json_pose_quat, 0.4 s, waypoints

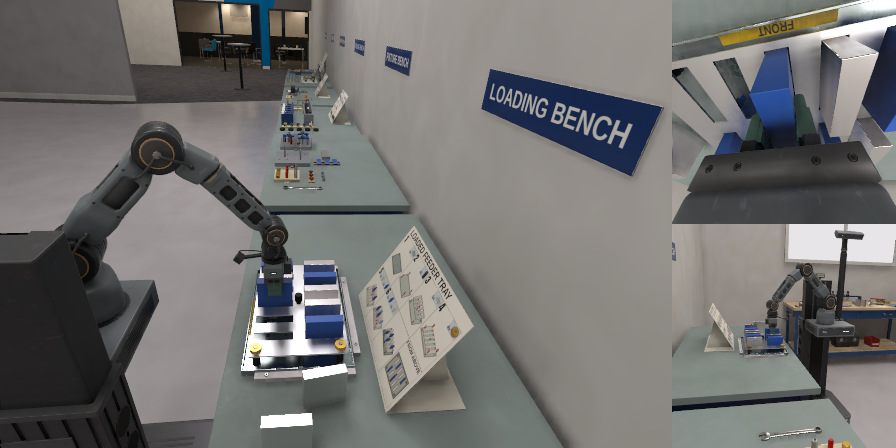R 161 -438 106, -1 0 -100, 100 -1 -1, 25. Base. Camera -696 -489 779, 87 -12 -47, -11 -99 4
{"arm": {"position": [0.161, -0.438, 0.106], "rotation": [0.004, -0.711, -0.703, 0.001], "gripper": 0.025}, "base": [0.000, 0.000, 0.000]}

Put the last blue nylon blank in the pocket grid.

{"arm": {"position": [0.161, -0.438, 0.078], "rotation": [0.001, -0.711, -0.703, -0.004], "gripper": 0.000}}
